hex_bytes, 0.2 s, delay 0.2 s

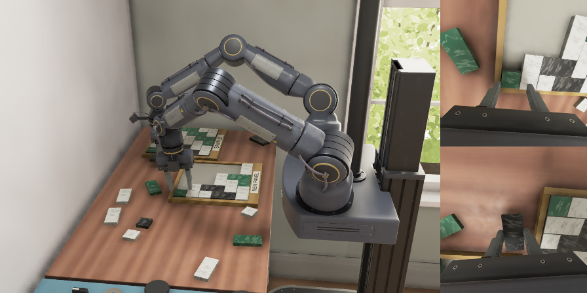R -231 818 1588, 0 100 0, -1 0 100, 39. L -142 816 1360, 12 99 -2, 99 -12 -9, 51. Base. Camera 864, -1 44 90, 100 2 0

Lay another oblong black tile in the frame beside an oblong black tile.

6C76DD7D283681184ABD161196C81D83981A4E2888800800800
